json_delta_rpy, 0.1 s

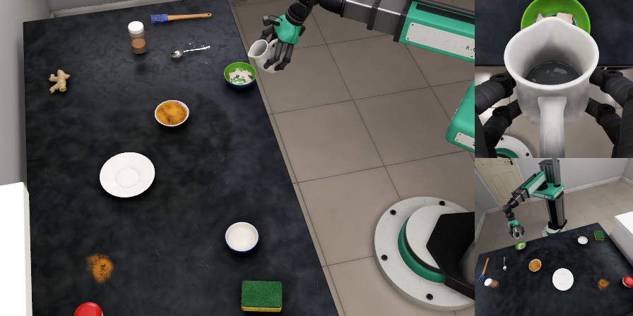R 713 167 83, 31 32 -90, 72 -69 0, 57, tips 19 -37 146, 18 36 146, -18 37 146, -18 -38 146. Camera 126 1333 1320, 30 -51 -80, -85 -53 1

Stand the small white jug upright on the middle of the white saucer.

{"arm": {"position": {"x": 5.0, "y": 18.5, "z": 7.5}, "rotation": {"roll": 2.4, "pitch": -2.0, "yaw": 0.0}, "grip": 0.33}}
